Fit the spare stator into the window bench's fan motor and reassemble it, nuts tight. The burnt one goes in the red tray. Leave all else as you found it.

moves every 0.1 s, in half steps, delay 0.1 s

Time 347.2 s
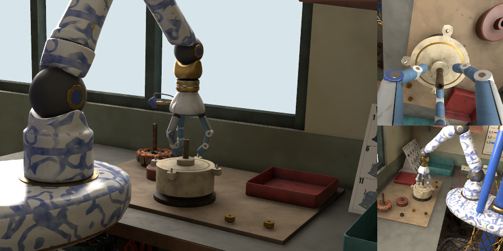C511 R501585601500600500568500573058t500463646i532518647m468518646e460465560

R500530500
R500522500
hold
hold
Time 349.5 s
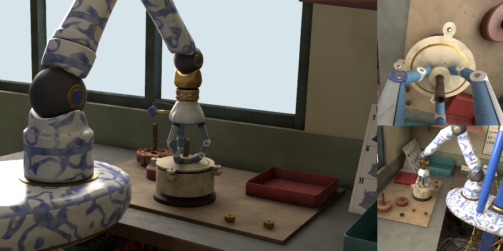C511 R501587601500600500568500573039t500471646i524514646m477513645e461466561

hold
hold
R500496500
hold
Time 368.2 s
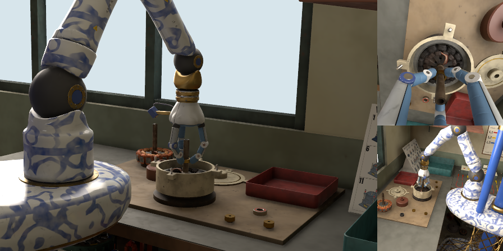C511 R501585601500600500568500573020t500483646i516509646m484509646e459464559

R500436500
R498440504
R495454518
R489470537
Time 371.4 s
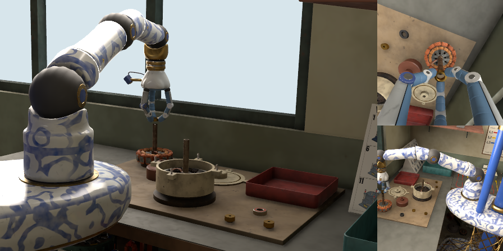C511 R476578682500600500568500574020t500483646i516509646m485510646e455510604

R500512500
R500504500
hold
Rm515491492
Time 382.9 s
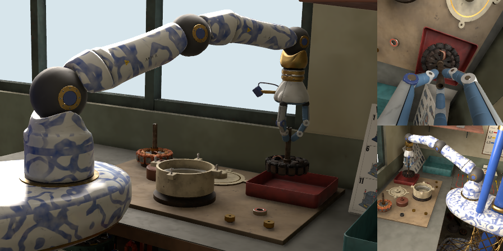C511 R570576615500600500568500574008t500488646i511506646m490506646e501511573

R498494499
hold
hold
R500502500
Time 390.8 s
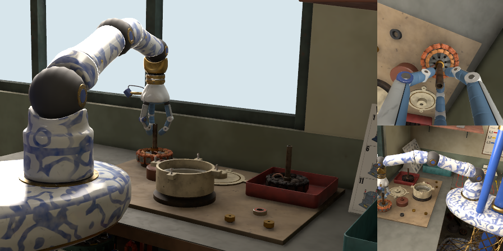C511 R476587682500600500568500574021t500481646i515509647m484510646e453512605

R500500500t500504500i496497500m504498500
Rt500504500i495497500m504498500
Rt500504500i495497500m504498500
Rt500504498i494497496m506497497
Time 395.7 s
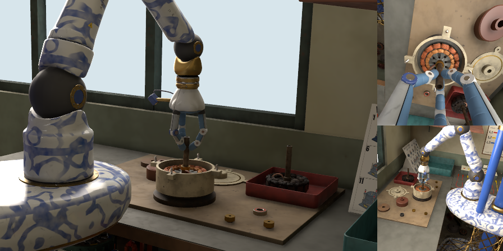C511 R500580601500600500568500573008t500488645i509505645m488507646e456464559

R496512500i471486478
R497514501
R500514500
R500516500
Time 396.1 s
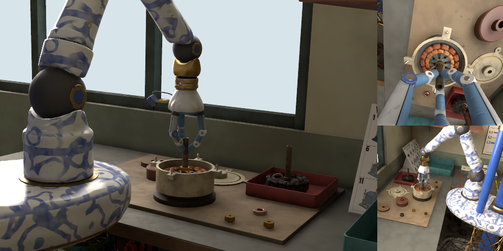C511 R500581601500600501568499573008t500488645i509505645m488507645e457464560

R498520499
R498520499
hold
Ri471483476m530483477
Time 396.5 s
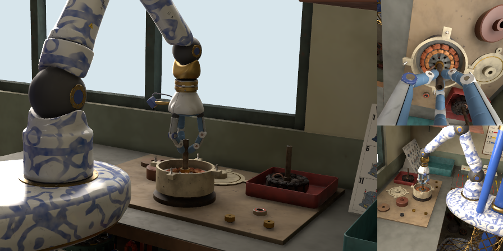C511 R500582601501600501568499573008t500488645i509505645m488507645e457464560

hold
R498516499
R498518499t500517490i477487483m523486484
R498510499t500506498i492495496m509495496
R498500499499502502500t500499500i500500501m500500501
R500500500t500499500i501501500m499500500
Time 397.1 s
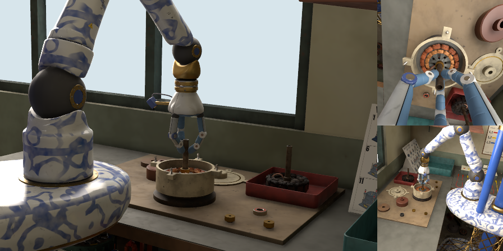C511 R500582601500600501568499573009t500488645i509506645m487508646e457464560

R500500500499502502500t500499499i501501499m499500499
R500496500500502500500t500498499i502501499m499500499
R500490500500504500500t500494500i507504500m496502499
R499476497t500486501i513507501m489506500
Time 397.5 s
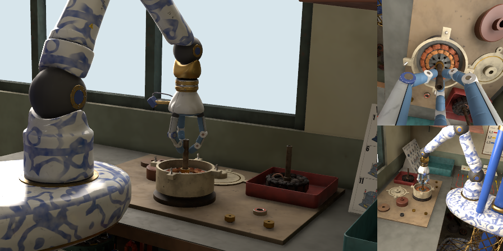C511 R500582601500600500569500572015t500485645i511507645m485509646e456464560

R501462498t500484501i515509501m487507500
R501452498t500489501m490505501
R505452498
R520466488t500498501
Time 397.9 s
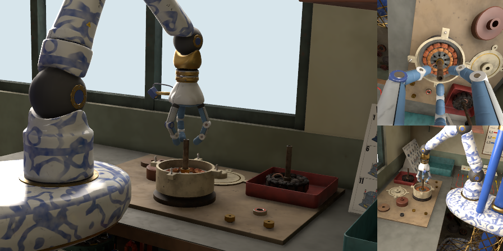C511 R500573601500600500570500571046t500469646i526515646m473516646e454461555

R538482477500498500500i502500500
R558500466i501500500
R571514459
R578526454
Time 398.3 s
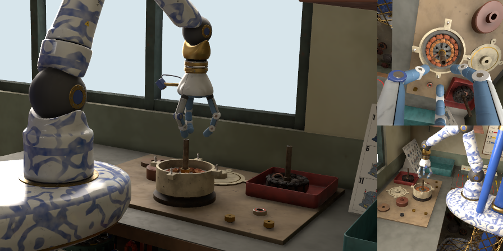C511 R509571596500600501569500572049t500467647i528516646m472516646e458462554

R582536451498498499500
R582546451
R579552452
R573558456e559536517
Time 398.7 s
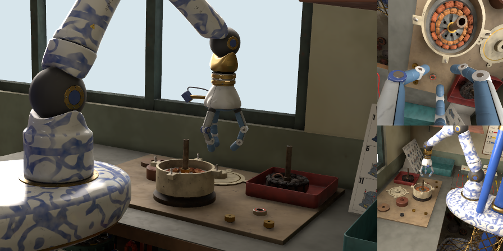C511 R526579586499600500569501573049t500467647i528516646m472516646e470468558

R569562458501498498500e562542516
R565568461
R558572466
R544568474
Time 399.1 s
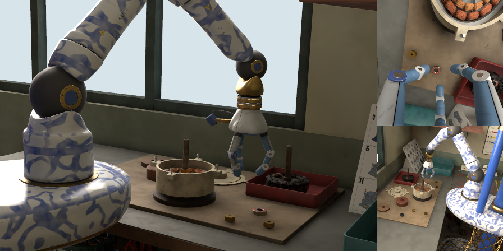C511 R540593577500600500568500573049t500467647i528516646m472516646e484478560

R530560482
R517546489
R510534494
R501518498500500500500
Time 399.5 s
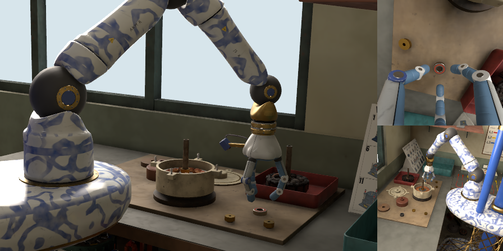C511 R546604573500600500568500573049t500467647i528516646m472516646e491484561

R500506500
hold
hold
R500506500
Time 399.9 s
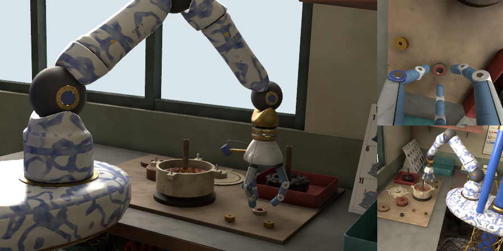C511 R546606573500600500568500573049t500467647i528516646m472516646e492485561

R500516500
R500522500
R500524500
R498520499
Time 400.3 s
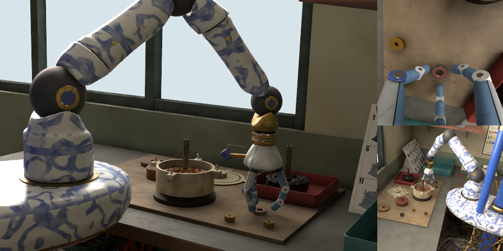C511 R546610573500600500568500573049t500467647i528516646m472516646e493487561

R500516500
hold
hold
R500504500500498500500t500503500i498499501m502499501
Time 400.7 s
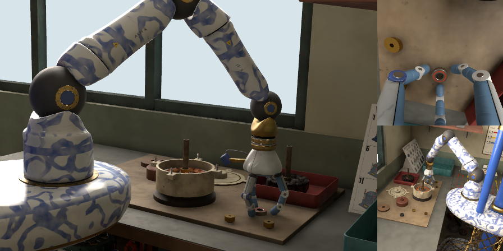C511 R546612573500600500568500573049t500467647i528516646m472516646e494488562

Rt500505500i496498500m504498500
Rt500506500
Rt500506500i495498500m505498500
R499504497500502500500t500505500m505498500
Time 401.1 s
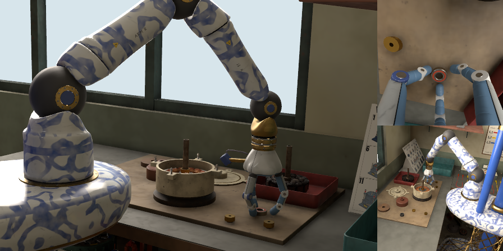C511 R546612573500600500567500574042t500473647i527515647m475514647e494488562

Rt500506500i495498500m505498500
Rt500506500i495497500m505498500
Rt500506500m505497500
Rt500507500i495497500m505497500
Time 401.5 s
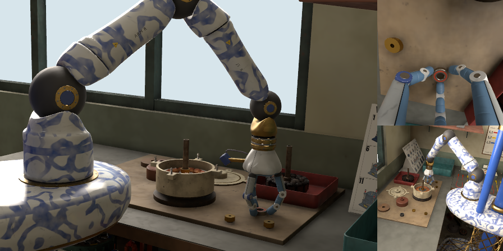C511 R546611573500600500568500573032t500477647i523513647m480512647e494488561

R502502501500500500500t500505499i495497499m501499499
R502492501t500505498i495497498m504497498
R501478503t500508496i491495496m509495496
R492456507t500510495i488493494m513492494
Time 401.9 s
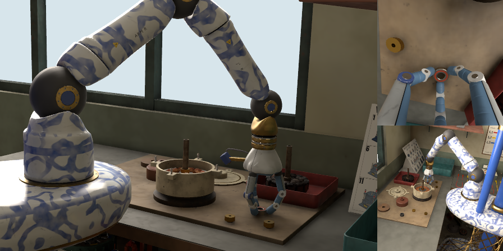C511 R546610573500600500568500573029t500479647i521513647m481511647e493487561

R481440510
R467424518
R456416526
R445416534
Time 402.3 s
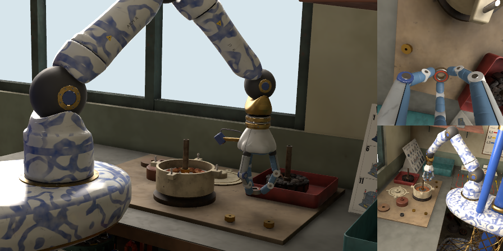C511 R540595577500600500568499573028t500480647i521513647m481511647e483477560

R439418537
R435422539
R432426540
R427430544
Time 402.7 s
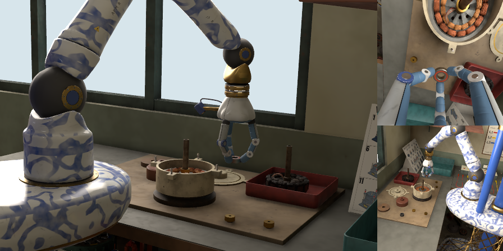C511 R527578585501600501568499573028t500480647i521513646m481511647e468467557

R425436545
R422442546
R422450546
R430462544i490493495m513494494
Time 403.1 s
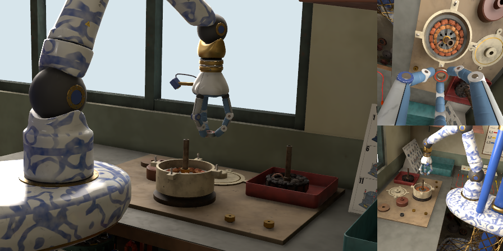C511 R510566595500600500568499573028t500480647i521513646m481511647e456461552

R441478536
R459494525
R473506515
R486506508500500500500
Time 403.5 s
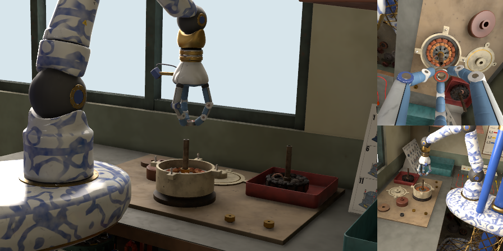C511 R501564601500600500568500573029t500480647i521512647m482512647e452460551

hold
R500500500
hold
R500502500i488494495m512493494
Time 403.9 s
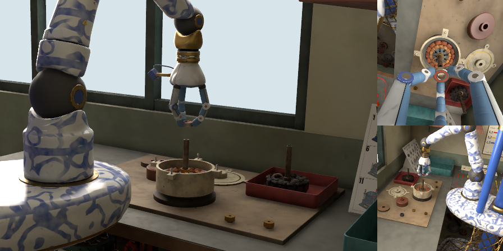C511 R500564601500600500568500573029t500480647i522512647m482512647e452460551

R501510498
R502524496
R502536496
R499542497
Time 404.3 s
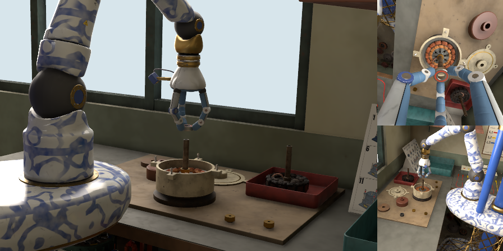C511 R500569601500600500568500573028t500480647i521513647m482512646e453461553

R498536499
R500526500
R500514500
hold
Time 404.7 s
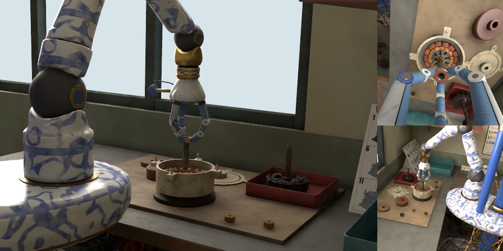C511 R500575600500600500568500573028t500480647i521513647m482512646e455462556

R500500500
hold
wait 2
R500512500t500516493i478489489m521487488
R500526500t500526486i467482478m532481477
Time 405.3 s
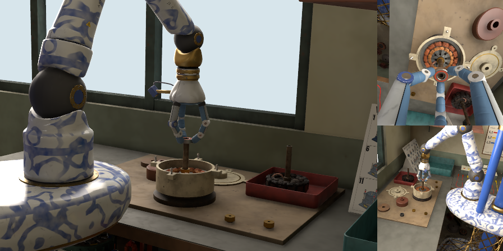C511 R500576600500600500568500573028t500480647i521513646m482511646e455462557

R500540500t500530482i463479472m536479471e509512525
R500546500m537479470e511516529
R500548500
R500548500
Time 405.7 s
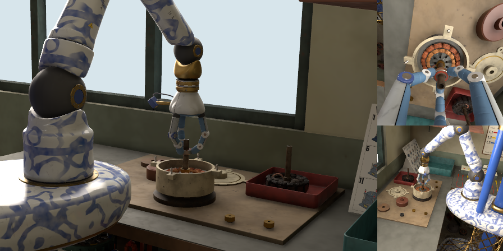C511 R500585600500600500568500573026t500481646i520512646m482510646e458465562

R500544500
R500536500
R500524500
R500526500i465479474m537481472
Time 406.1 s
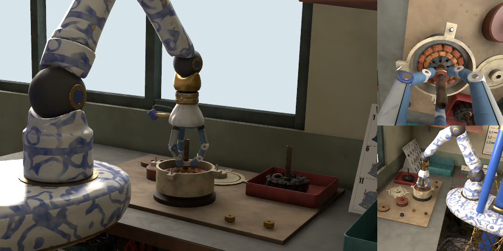C511 R500591600500600500568500573026t500481646i520512645m482510646e460467565

R500524500
R500522500
R500522500
R499522502t500529482m536479472
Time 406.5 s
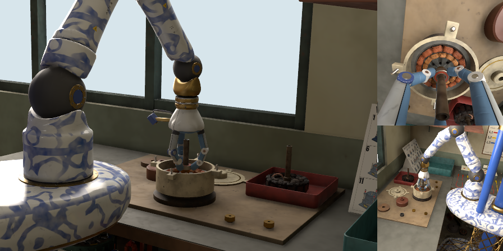C511 R500593600501600500568499573026t500481646i520512645m482511646e461468566

R499520502
hold
hold
R501518503
R501522503
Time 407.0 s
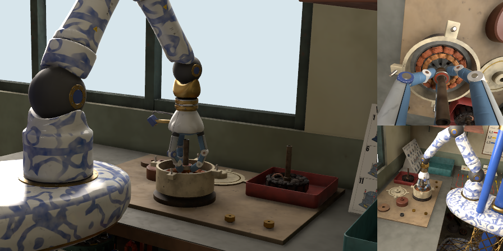C511 R500594600501600500568499573026t500482645i521510645m481510646e462469567

hold
R501512503m533483474
hold
Rt500517489i471486480m526498483
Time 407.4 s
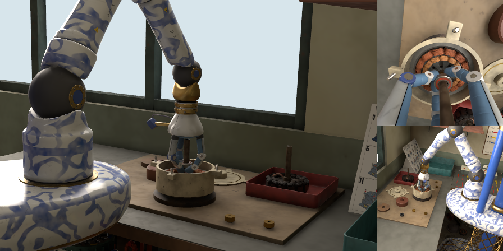C511 R499597600500600500568501573003t500494639i511500639m491493638e462470568

Rt500515491i477493485m524496485
R512500507t500507496i484498492m517500491
R512500507500502500500t500491503i501507502m500509502
Rt500482505i513515507m487518507
